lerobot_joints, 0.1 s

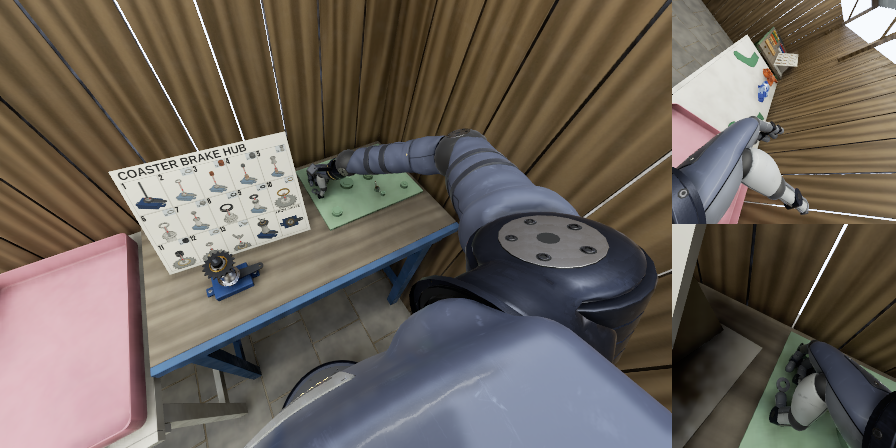R joints 62 49 -95 64 71 -18 43, 646 -343 860, 5 28 -96, 99 -15 1, 19, tips 17 23 106, 17 71 108, 6 44 74, -10 40 66, -22 39 59. L joints 28 16 25 143 -5 -95 114, 476 444 1338, 100 1 7, -2 -92 40, 96, tips 15 12 123, 21 -106 124, 4 -106 125, -13 -107 122, -28 -104 102. Torso joints 817. Base. Head -36 55. Camera 109 -43 1518, 47 -34 -82, -59 -80 0
{"right_j1.pos": 61.8, "right_j2.pos": 48.9, "right_j3.pos": -95.1, "right_j4.pos": 64.4, "right_j5.pos": 71.2, "right_j6.pos": -18.1, "right_j7.pos": 42.6, "right_grip.pos": 20, "right_thumb_x.pos": 16.7, "right_thumb_y.pos": 23.1, "right_thumb_z.pos": 106.3, "right_index_x.pos": 16.7, "right_index_y.pos": 71.0, "right_index_z.pos": 107.9, "right_middle_x.pos": 5.9, "right_middle_y.pos": 43.7, "right_middle_z.pos": 74.0, "right_ring_x.pos": -9.9, "right_ring_y.pos": 40.2, "right_ring_z.pos": 65.9, "right_little_x.pos": -21.7, "right_little_y.pos": 39.1, "right_little_z.pos": 59.5, "left_j1.pos": 27.8, "left_j2.pos": 15.9, "left_j3.pos": 24.5, "left_j4.pos": 142.8, "left_j5.pos": -5.3, "left_j6.pos": -95.2, "left_j7.pos": 113.6, "left_grip.pos": 100, "left_thumb_x.pos": 15.0, "left_thumb_y.pos": 12.0, "left_thumb_z.pos": 123.1, "left_index_x.pos": 21.1, "left_index_y.pos": -105.7, "left_index_z.pos": 124.2, "left_middle_x.pos": 4.0, "left_middle_y.pos": -106.2, "left_middle_z.pos": 125.3, "left_ring_x.pos": -12.6, "left_ring_y.pos": -106.9, "left_ring_z.pos": 121.5, "left_little_x.pos": -28.2, "left_little_y.pos": -104.4, "left_little_z.pos": 102.2, "t1.pos": 816.9, "forward.pos": 0.0, "left.pos": 0.0, "turn_left.pos": 0.0, "pan.pos": -36.4, "tilt.pos": 54.6}

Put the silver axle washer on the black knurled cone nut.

{"right_j1.pos": 61.3, "right_j2.pos": 48.0, "right_j3.pos": -95.1, "right_j4.pos": 63.1, "right_j5.pos": 71.4, "right_j6.pos": -17.4, "right_j7.pos": 42.2, "right_grip.pos": 20, "right_thumb_x.pos": 16.6, "right_thumb_y.pos": 23.5, "right_thumb_z.pos": 106.1, "right_index_x.pos": 16.6, "right_index_y.pos": 71.2, "right_index_z.pos": 107.9, "right_middle_x.pos": 6.0, "right_middle_y.pos": 43.8, "right_middle_z.pos": 74.4, "right_ring_x.pos": -10.0, "right_ring_y.pos": 40.4, "right_ring_z.pos": 65.3, "right_little_x.pos": -21.2, "right_little_y.pos": 39.1, "right_little_z.pos": 58.9, "left_j1.pos": 27.8, "left_j2.pos": 15.8, "left_j3.pos": 24.5, "left_j4.pos": 142.7, "left_j5.pos": -5.4, "left_j6.pos": -95.1, "left_j7.pos": 113.6, "left_grip.pos": 100, "left_thumb_x.pos": 15.0, "left_thumb_y.pos": 12.0, "left_thumb_z.pos": 123.1, "left_index_x.pos": 21.1, "left_index_y.pos": -105.6, "left_index_z.pos": 124.2, "left_middle_x.pos": 4.0, "left_middle_y.pos": -106.2, "left_middle_z.pos": 125.3, "left_ring_x.pos": -12.6, "left_ring_y.pos": -106.9, "left_ring_z.pos": 121.5, "left_little_x.pos": -28.2, "left_little_y.pos": -104.4, "left_little_z.pos": 102.2, "t1.pos": 816.9, "forward.pos": 0.0, "left.pos": 0.0, "turn_left.pos": 0.0, "pan.pos": -36.3, "tilt.pos": 54.6}
